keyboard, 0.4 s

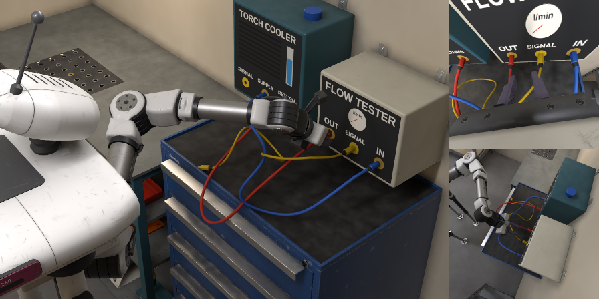R 223 992 1416, 47 68 56, 77 -1 -64, 32. Base. Camera 2143, -1 58 81, 100 2 0

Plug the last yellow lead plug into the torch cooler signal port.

> a84 r12 w23 k3 q19 j2
